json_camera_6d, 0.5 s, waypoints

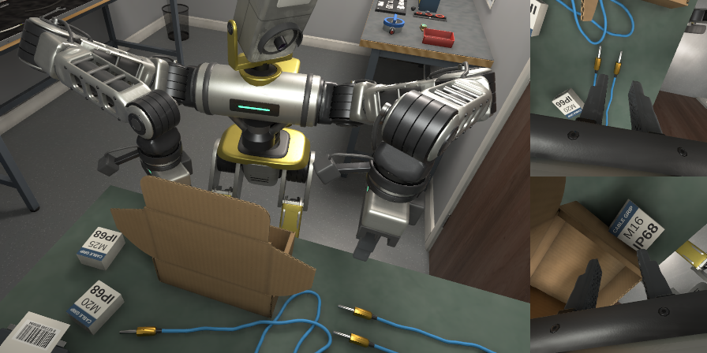R -177 60 682, -4 74 67, -58 -57 59, 43. L 143 97 524, -10 72 69, 31 -64 71, 26. Base. Camera 1495, 4 -74 -68
{"right": {"position": [-0.177, 0.060, 0.682], "rotation": [-0.816, 0.363, -0.450, -0.576, -0.570, 0.585], "gripper": 0.043}, "left": {"position": [0.143, 0.097, 0.524], "rotation": [-0.947, -0.279, 0.161, 0.308, -0.636, 0.708], "gripper": 0.026}, "base": [0.000, 0.000, 0.000]}

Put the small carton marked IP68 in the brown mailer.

{"right": {"position": [-0.208, 0.061, 0.692], "rotation": [-0.966, 0.142, -0.216, -0.255, -0.661, 0.706], "gripper": 0.079}, "left": {"position": [0.143, 0.097, 0.524], "rotation": [-0.947, -0.279, 0.161, 0.308, -0.636, 0.708], "gripper": 0.026}, "base": [0.000, 0.000, 0.000]}
